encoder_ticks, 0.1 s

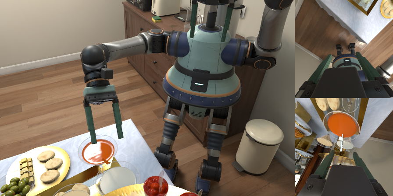R joints 92 38 -65 72 -95 68 -15, 658 -181 319, 60 42 -68, -68 72 -16, 61. L joints 156 -3 -120 49 159 -115 49, 347 16 510, 0 0 -100, 0 -100 0, 80. Torso joints 269. Camera 1040 62 779, -76 -26 -60, -32 95 0
3096,2482,1308,2868,965,2823,1882,61,3825,2015,685,2601,3855,739,2606,80,269

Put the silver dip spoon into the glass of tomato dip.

3123,2528,1322,2945,981,2869,1927,80,3825,2015,685,2601,3855,739,2606,80,269
